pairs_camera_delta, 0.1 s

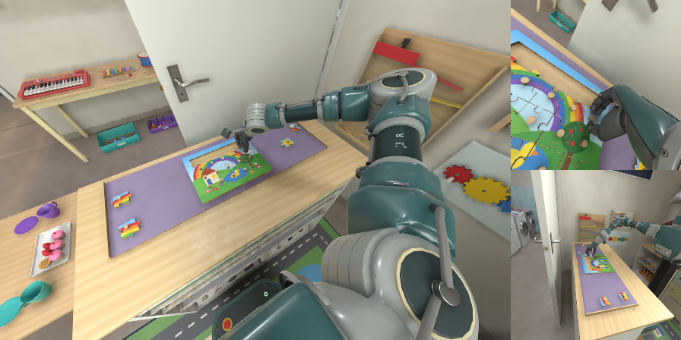R -49 -94 711, 2 63 78, -48 -68 56, 21, tips 15 29 124, 24 65 125, 6 65 126, -10 40 65, -22 39 59. Base. Camera 540, 0 -62 -78

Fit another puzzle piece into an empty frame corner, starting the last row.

position x=+2 y=-14 z=-7 rotation rx=-0.1 ry=-1.0 rz=+0.9 grip=-1 thumb thumb_x=+0 thumb_y=+0 thumb_z=+0 index index_x=+0 index_y=-1 index_z=+0 middle middle_x=+0 middle_y=+0 middle_z=+0 ring ring_x=+0 ring_y=+0 ring_z=+0 little little_x=+0 little_y=+0 little_z=+0 | base forward=+0 left=+0 turn_left=+0.0
